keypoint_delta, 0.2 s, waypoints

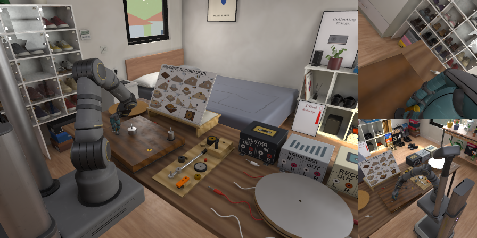R -342 548 1002, -5 100 3, -81 -6 59, 5, tips 13 30 104, 18 48 106, 3 48 105. Base. Camera 1417, -1 44 90, 100 2 0

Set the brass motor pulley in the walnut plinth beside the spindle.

R500507500496499504504499498t502513495i499491496m500496498 B500500500
